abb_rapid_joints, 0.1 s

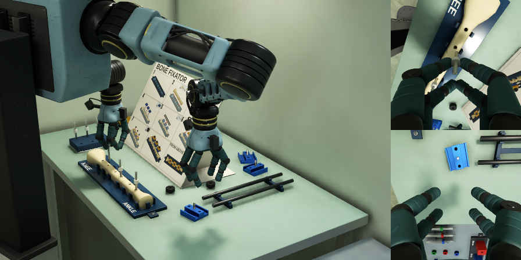R joints 42 83 -83 136 -125 68 -102, 274 -278 141, 0 0 -100, 95 -31 0, 43, tips 19 -29 131, 19 30 132, -19 29 131, -19 -29 131. L joints 69 38 -110 118 -122 71 101, 316 105 106, -1 1 -100, 98 21 0, 7, tips 18 12 130, 19 -12 131, -19 -5 128, -19 6 128. Torso joints 907. Base. Camera -747 -1120 795, 71 60 -37, 65 -76 0
T_ROB_R: MoveAbsJ [42.0,82.9,-82.5,136.5,-124.9,67.9,-101.7], vmax, fine, tool0;
T_ROB_R: g_MoveTo 42.6;
T_ROB_R: Set_thumb [18.9,-29.2,131.2];
T_ROB_R: Set_index [18.6,29.6,131.5];
T_ROB_R: Set_middle [-18.6,28.8,131.3];
T_ROB_R: Set_ring [-18.6,-29.1,131.2];
T_ROB_L: MoveAbsJ [69.1,38.4,-110.2,118.1,-121.6,70.6,100.5], vmax, fine, tool0;
T_ROB_L: g_MoveTo 7.2;
T_ROB_L: Set_thumb [18.4,11.5,130.4];
T_ROB_L: Set_index [18.6,-11.8,130.6];
T_ROB_L: Set_middle [-18.6,-4.8,127.8];
T_ROB_L: Set_ring [-18.6,6.5,128.1];
Set_torso [906.8];
Set_base [0.0,0.0,0.0];

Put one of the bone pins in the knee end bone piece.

T_ROB_R: Set_index [18.6,29.5,131.6];
T_ROB_R: Set_middle [-18.6,29.1,131.3];
T_ROB_R: Set_ring [-18.6,-29.0,131.3];
T_ROB_L: MoveAbsJ [68.7,38.1,-110.3,117.9,-122.2,70.3,100.9], vmax, fine, tool0;
T_ROB_L: g_MoveTo 0.0;
T_ROB_L: Set_thumb [18.4,-0.1,125.3];
T_ROB_L: Set_index [18.6,6.7,121.8];
T_ROB_L: Set_middle [-18.6,6.4,122.1];
T_ROB_L: Set_ring [-18.6,-5.0,122.3];
